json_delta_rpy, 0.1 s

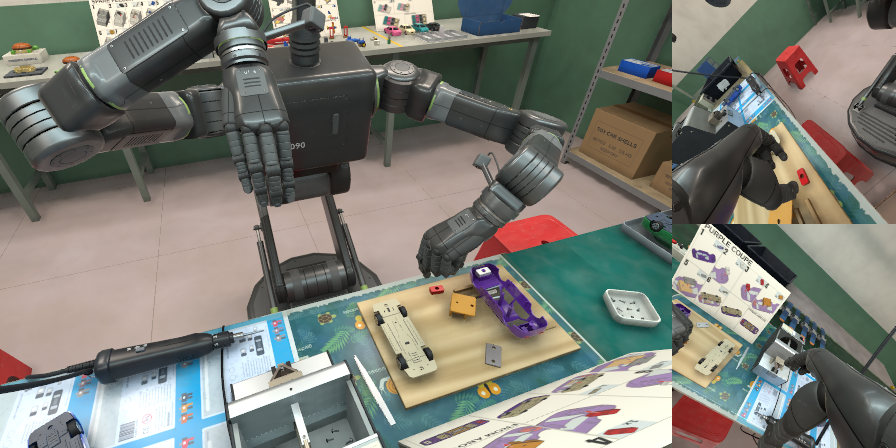R 449 -132 1052, 0 0 -100, 100 0 0, 96, tips 15 -12 123, 21 106 124, 4 106 125, -13 107 122, -28 104 102. L 492 134 819, 0 0 -100, 13 99 0, 19, tips 15 -23 125, 15 -70 126, 6 -43 74, -10 -40 66, -21 -39 60. Base. Camera 907 -180 1312, -76 22 -61, 29 96 -2

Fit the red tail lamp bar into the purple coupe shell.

{"left": {"position": {"x": 0.0, "y": 0.2, "z": -10.8}, "grip": 0.19}}
